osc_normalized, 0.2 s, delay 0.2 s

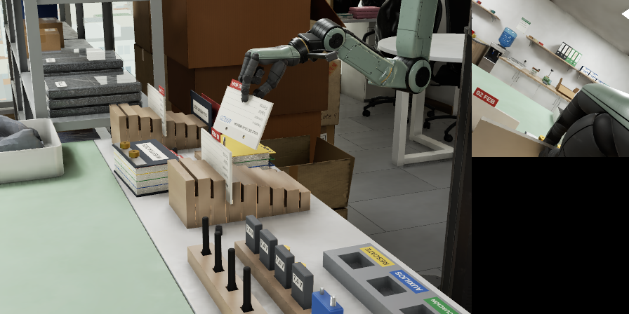R 508 374 220, 41 30 -86, 78 37 51, 0, tips 19 48 148, 23 65 149, 8 54 76, -13 51 68. Base. Camera 286 1945 583, 15 -94 -31, -99 -16 -1

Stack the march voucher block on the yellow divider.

[0.038, -0.099, -0.061, 0.119, -0.159, 0.010, 1.00, 0.010, 0.001, 0.002, 0.000, 0.000, 0.000, 0.000, 0.000, 0.000, 0.000, 0.000, 0.000, 0.000, 0.000, 0.000]
